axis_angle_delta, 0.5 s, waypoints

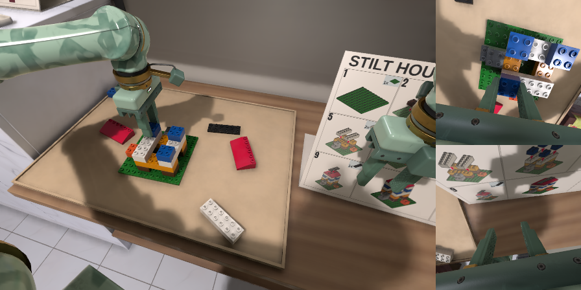R 496 -127 131, 0 0 -100, 23 -97 0, 43. L 453 351 93, 0 -1 -100, -97 -24 0, 30. Base. Head 27 48. Camera 192 35 442, 60 30 -74, 45 -89 0

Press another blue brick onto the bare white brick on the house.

right position: 0.1 0.1 0.0; rotation: -0.74 0.67 0.00 0.1
left position: -0.1 0.0 0.0; gripper: 4.3
base: 0.0 0.0 0.0
head: -0.1 0.0
